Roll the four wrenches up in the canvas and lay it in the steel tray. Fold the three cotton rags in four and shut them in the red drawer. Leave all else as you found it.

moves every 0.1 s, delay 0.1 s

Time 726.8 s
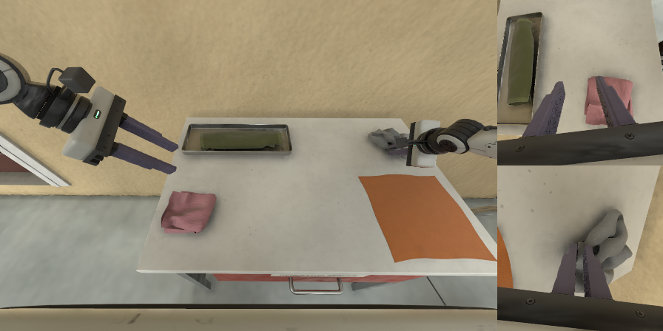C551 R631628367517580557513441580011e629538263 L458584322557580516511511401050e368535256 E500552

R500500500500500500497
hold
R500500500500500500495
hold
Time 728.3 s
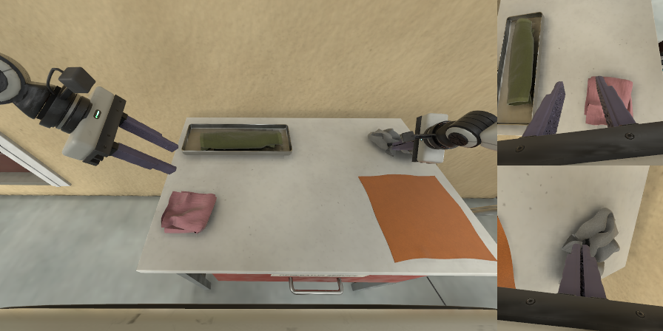C551 R630619365517580557513441579002e631535259 L458584322557580516511511401050e368535256 E500552

R497484496
R498488497
R499492498
R499496499
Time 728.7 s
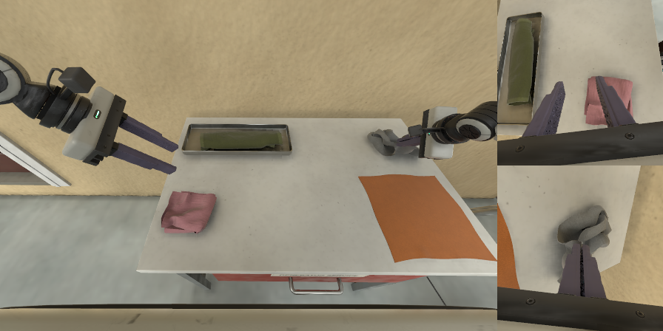C551 R629614364517580557513441579002e632534256 L458584322557580516511511401050e368535256 E500552

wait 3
R500500500
hold
hold
R501492501
R502484502
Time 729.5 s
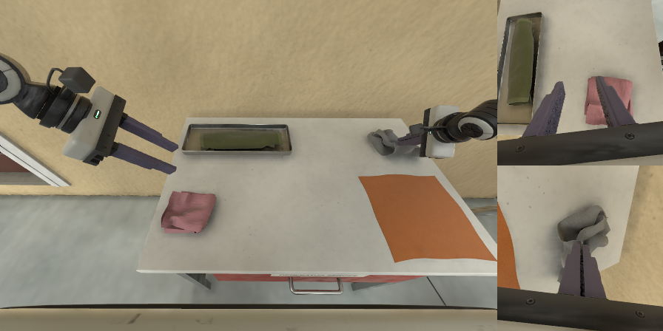C551 R629613364517580557513441580002e632533256 L458584322557580516511511401050e368535256 E500552

R502475503500500501500e500491498
R502469503
R502465503500500501500
R502463503500500501500
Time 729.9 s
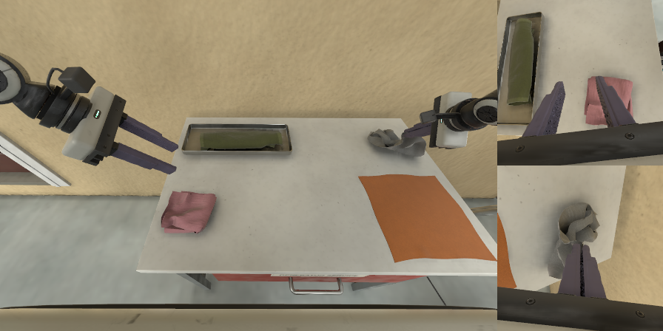C551 R630602365516580557513441580002e633530254 L458584322557580516511511401050e368535256 E500552

R501461503500500501500
R500461503500500502500
R500461502500499502500
R499461501500498502500
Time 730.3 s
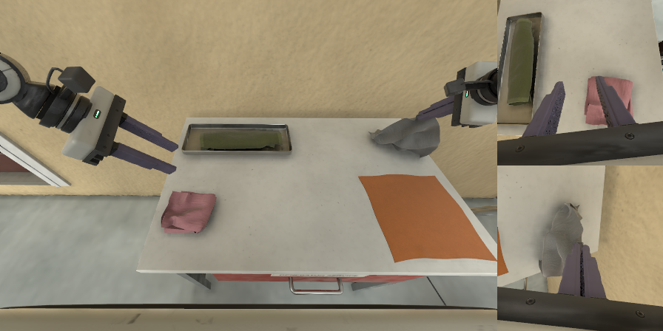C551 R631585366514581557514441580002e633527253 L458584322557580516511511401050e368535256 E500552

R498459500501498502500e499488500
R495456501501498503500
R493455500501498503500
R493457500502498503500
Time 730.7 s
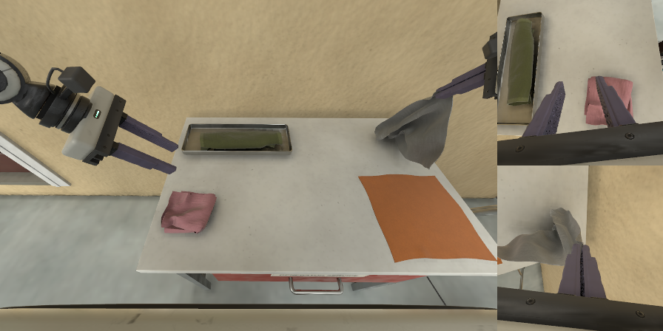C551 R629566366509581559514441579002e632522253 L458584322557580516511511401050e368535256 E500552

R492459500502498503500
R491462500501498504500
R489468500501498504500
R487473500501498503500
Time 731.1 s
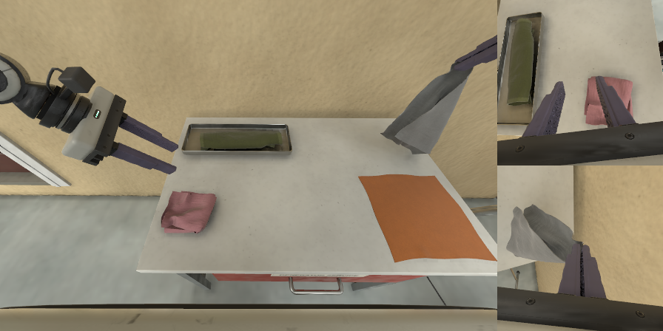C551 R625548366502579561515440578002e631518255 L458584322557580516511511401050e368535256 E500552

R484479498501498504500
R479482496500497505500e497490502
R472484494499496505500
R466485492499496505500
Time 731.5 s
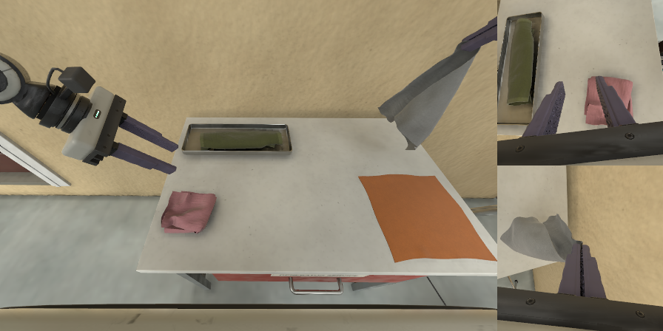C551 R617539365495579561515440579002e630515256 L458583322557580516511511401050e368535256 E500552

R460486490499496505500
R457487489499496506500
R455490488499496506500
R454492487498496506500
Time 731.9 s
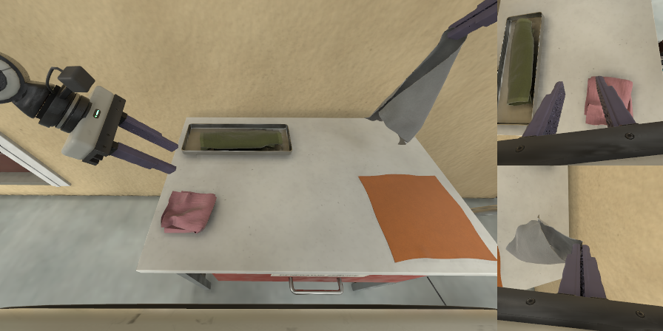C551 R599533361486579560515442580002e629513256 L458583322557580516511511401050e368534256 E500552

R455494487498496505500e497493502
R457496488499496505500e497493502
R459498489499497506500e497496504
R461499489498497506500e497497504
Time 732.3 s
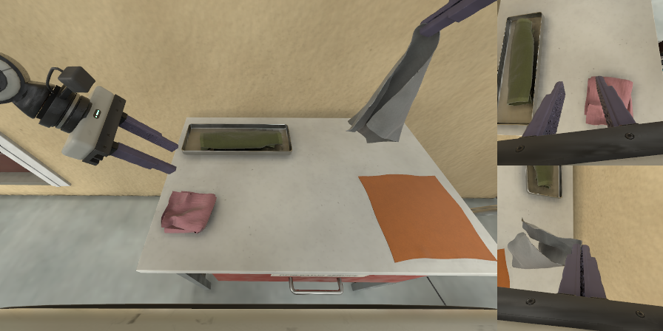C551 R580531355477579557515445582002e628511258 L458584322557580516511511401050e368535256 E500552

R461500489498496506500e496496505
R461500489498496505500
R461500489498496505500
R461500489498496505500
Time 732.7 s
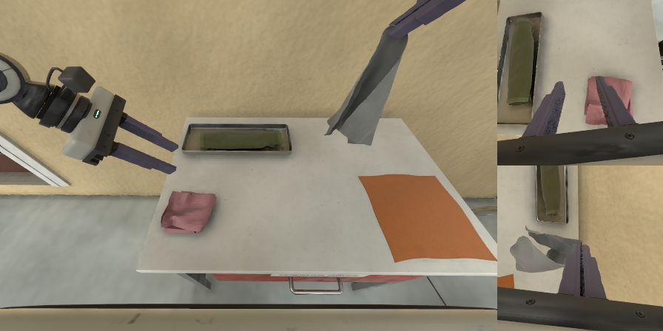C551 R563531351468578554515448584002e626509261 L458583322557580516511511401050e368535256 E500552

R461500488498497506500
R461500488498497506500e495495506
R461500488499496505500e493493507
R461499488499496505500e493494508
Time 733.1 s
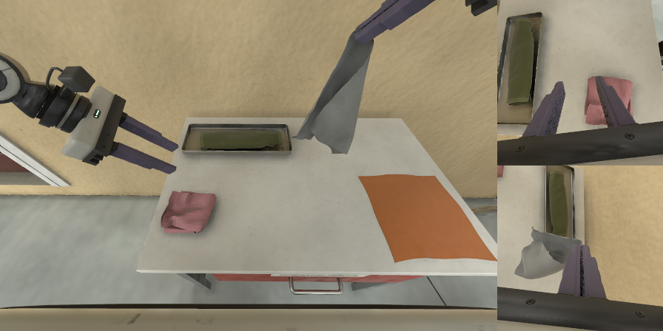C551 R548531346460577550515452586002e624508263 L458583322557580516511511401050e368535256 E500552

R463500489498497505500
R467500490498497505500
R473500491499497504500
R480500493499498503500
